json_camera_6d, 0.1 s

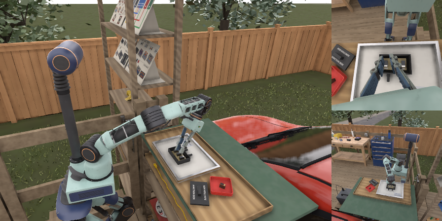R 79 203 1190, -43 90 9, -62 -37 69, 21. Camera 1678, 1 -89 -46
{"arm": {"position": [0.079, 0.203, 1.190], "rotation": [-0.653, -0.239, -0.719, -0.622, -0.373, 0.689], "gripper": 0.021}}

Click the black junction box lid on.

{"arm": {"position": [0.081, 0.211, 1.166], "rotation": [-0.519, -0.157, -0.840, -0.788, -0.295, 0.541], "gripper": 0.021}}
